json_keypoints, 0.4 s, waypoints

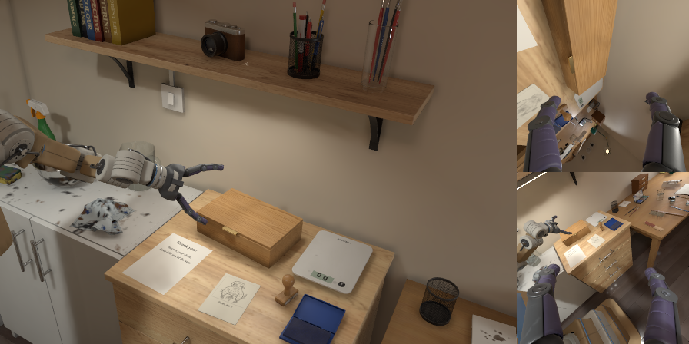R 335 -22 372, 35 76 -54, 74 -58 -34, 126, tips 0 -74 146, 0 74 147. L 347 595 208, 53 68 -51, -6 63 77, 126, tips 0 75 146, 0 -74 147. Camera 935 -263 889, -40 76 -51, 88 48 3
{"right": {"points": [293.8, -113.8, 436.9, 281.3, 20.3, 396.9, 389.2, -64.4, 346.5], "thumb": [0.0, -74.4, 146.1], "index": [0.0, 73.6, 146.7]}, "left": {"points": [284.0, 513.4, 270.0, 342.7, 641.0, 264.8, 351.4, 548.6, 151.8], "thumb": [0.0, 74.6, 146.0], "index": [0.0, -74.0, 146.6]}}

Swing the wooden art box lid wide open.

{"right": {"points": [293.6, -113.6, 436.8, 281.3, 20.5, 396.9, 389.2, -64.2, 346.5]}, "left": {"points": [293.0, 525.5, 249.4, 351.1, 645.3, 225.3, 352.4, 560.9, 133.1], "thumb": [0.0, 60.2, 146.4], "index": [0.0, -59.6, 147.1]}}
